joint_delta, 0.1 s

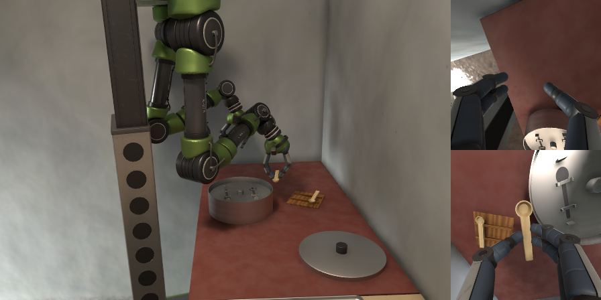R joints -38 -9 120 -36 -90 -122, 389 -61 920, 1 0 -100, -90 44 -1, 10, tips 0 -12 145, 12 15 146, -12 15 147. L joints 12 -23 140 21 -95 139, 313 249 964, -14 11 -98, 81 -56 -18, 58, tips 0 38 145, 12 -37 147, -12 -37 147. Torso joints 691. Base. Camera -135 -1310 1448, 24 92 -30, 96 -26 -3

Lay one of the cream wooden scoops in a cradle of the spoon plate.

R432388590518536485490t500507497i500494498m500493498 L500500499500500500501t500500500i500500500m500500500 B500500500
